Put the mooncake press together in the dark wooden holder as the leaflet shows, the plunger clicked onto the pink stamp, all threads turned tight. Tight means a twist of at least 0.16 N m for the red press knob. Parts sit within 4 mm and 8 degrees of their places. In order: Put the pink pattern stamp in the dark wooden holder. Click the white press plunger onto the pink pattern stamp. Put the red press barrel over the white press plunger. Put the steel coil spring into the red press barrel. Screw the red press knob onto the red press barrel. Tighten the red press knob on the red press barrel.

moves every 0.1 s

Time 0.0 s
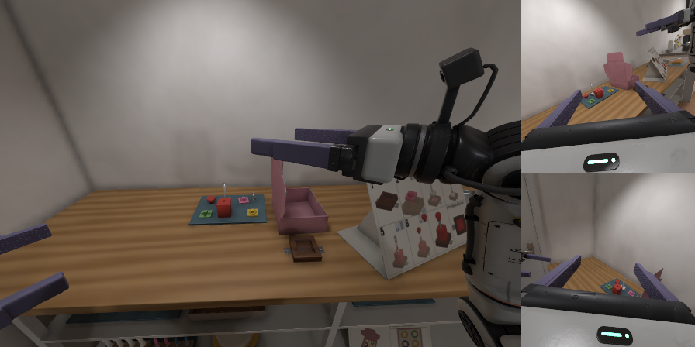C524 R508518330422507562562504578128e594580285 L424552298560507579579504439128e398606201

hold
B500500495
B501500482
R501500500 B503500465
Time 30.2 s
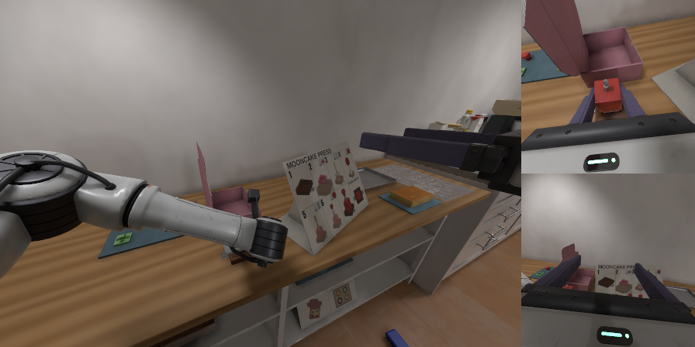C524 R557517329452507588588504547128e614583265 L483598355471563572593500537052e435526295

L500509500
L501507500
L500507500
L500506500
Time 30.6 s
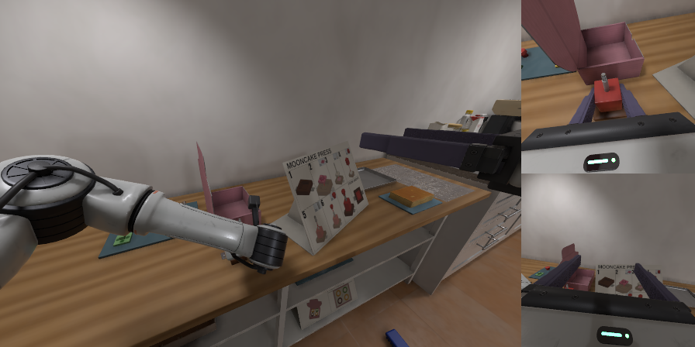C524 R557517329452507588588504547128e614583265 L483602355471563572593500537052e436528296

hold
hold
hold
L500502500500500500518
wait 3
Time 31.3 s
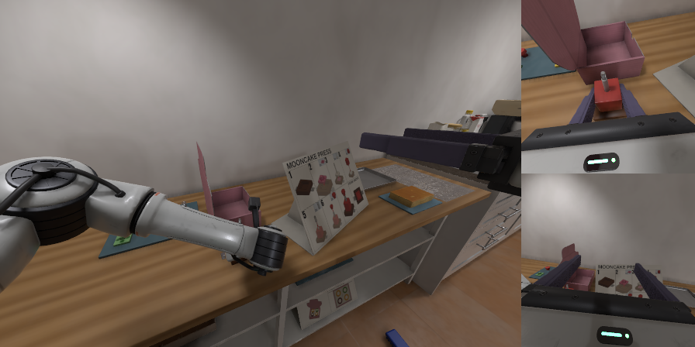C524 R557517329452507588588504547128e614583265 L483602355471562573593500537052e436528296

hold
hold
hold
hold
L502493493
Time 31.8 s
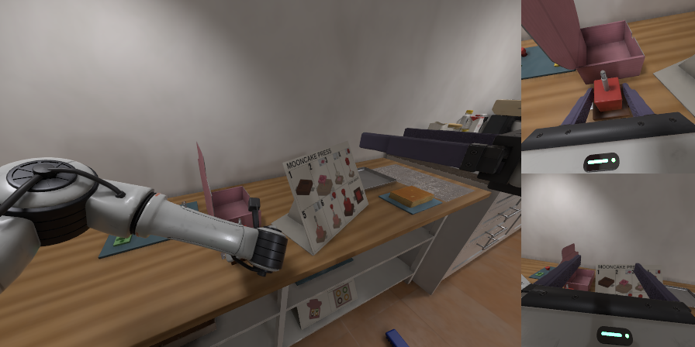C524 R557517329452507588588504547128e614583265 L483603355471562573593500537070e436528296

L506485485
L510477477
L509473471
L495477471500501500500
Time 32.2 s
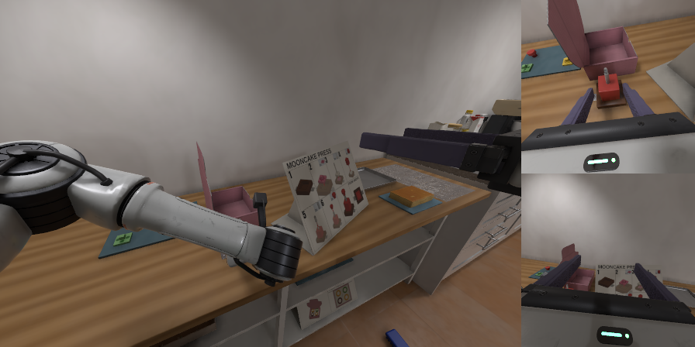C524 R557517329452507588588504547128e614583265 L487592344472562573593499537070e436523295

L478483475500503500500
L462491481500504500500e460485489
L452498487500504501500
L449501493500504501500
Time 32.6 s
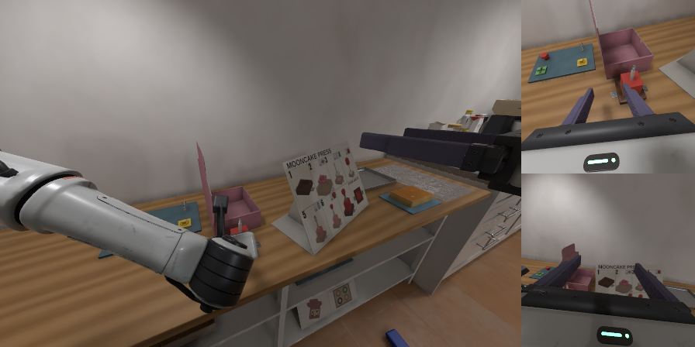C524 R557517329452507588588504548128e614583265 L472589337476562575595499531070e420517290

L449502500500505500481
L452501512500506500500e445500471
L457501524500506501500e454502471
L464501534500505501500e465506476
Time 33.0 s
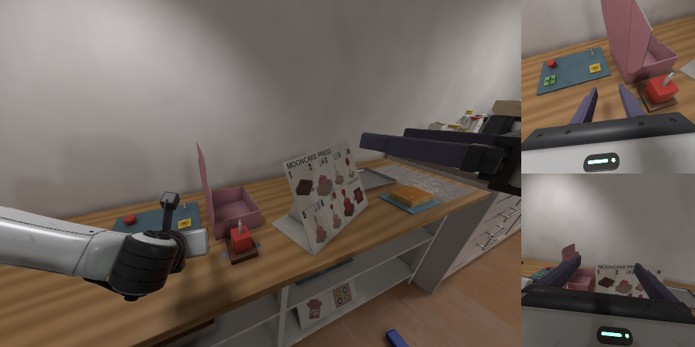C524 R557517329452507588588504548128e614583265 L449589344483562577598500522051e395517278

L470500542500505500500e475507482
L473500545500505500500e482507487
L474501545501505500500e489507492
L475501546501505500500e494505496
